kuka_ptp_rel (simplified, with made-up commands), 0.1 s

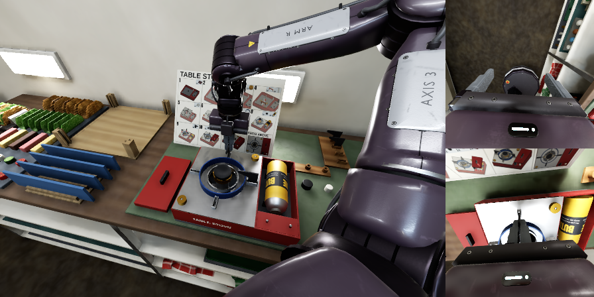R joints -29 136 25 108 -64 33 7, 460 -320 143, -1 -1 -100, -76 -65 1, 3. L joints 8 130 -13 117 -68 34 -19, 354 448 163, 0 0 -100, 71 -71 0, 110. Torso joints 622. Base. Head -36 43. Camera 121 -48 538, 59 -43 -68, -59 -81 0

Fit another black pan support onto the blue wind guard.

R: PTP_REL {A1 -0.37, A2 -0.03, A3 -0.04, A4 -0.01, A5 0.28, A6 -0.30, A7 0.10}
R: GRIP(0.0)
